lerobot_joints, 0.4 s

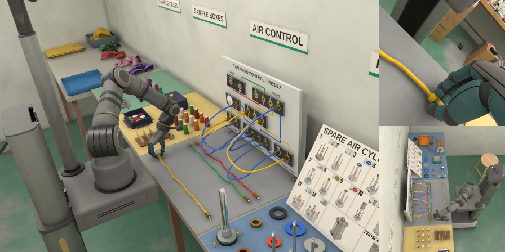R joints -63 58 -32 91 -134 -78 10, 304 252 12, 4 -5 -100, -100 -1 -4, 9, tips 14 31 103, 17 54 105, 3 52 104. Torso joints 581. Base. Camera -86 -1079 881, 34 81 -48, 89 -44 -12
{"j1.pos": -63.3, "j2.pos": 58.4, "j3.pos": -32.3, "j4.pos": 91.2, "j5.pos": -133.7, "j6.pos": -77.7, "j7.pos": 10.2, "grip.pos": 11, "thumb_x.pos": 13.6, "thumb_y.pos": 31.2, "thumb_z.pos": 103.4, "index_x.pos": 17.4, "index_y.pos": 53.5, "index_z.pos": 105.3, "middle_x.pos": 2.9, "middle_y.pos": 52.0, "middle_z.pos": 104.3, "t1.pos": 580.7, "forward.pos": 0.0, "left.pos": 0.0, "turn_left.pos": 0.0}

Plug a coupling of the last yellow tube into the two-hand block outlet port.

{"j1.pos": -60.4, "j2.pos": 48.8, "j3.pos": -37.5, "j4.pos": 96.2, "j5.pos": -134.7, "j6.pos": -81.5, "j7.pos": 11.6, "grip.pos": 0, "thumb_x.pos": 13.3, "thumb_y.pos": 39.4, "thumb_z.pos": 100.6, "index_x.pos": 17.3, "index_y.pos": 42.6, "index_z.pos": 102.0, "middle_x.pos": 4.0, "middle_y.pos": 47.9, "middle_z.pos": 103.0, "t1.pos": 580.6, "forward.pos": 0.0, "left.pos": 0.0, "turn_left.pos": 0.0}
